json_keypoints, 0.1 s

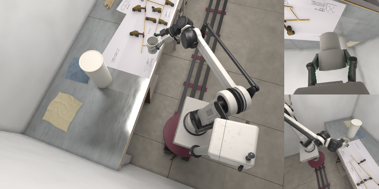R 489 -318 1136, 69 30 -65, -39 92 1, 76. Base. Camera 279 337 2121, 15 -30 -94, -95 -32 -5
{"arm": {"points": [406.0, -354.0, 1214.3, 508.3, -361.8, 1135.7, 470.5, -273.7, 1136.3]}, "base": [0.0, 0.0, 0.000]}

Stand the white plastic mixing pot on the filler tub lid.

{"arm": {"points": [452.5, -324.8, 1261.0, 554.0, -334.1, 1184.2, 523.9, -252.5, 1183.8]}, "base": [0.0, -0.2, 0.000]}
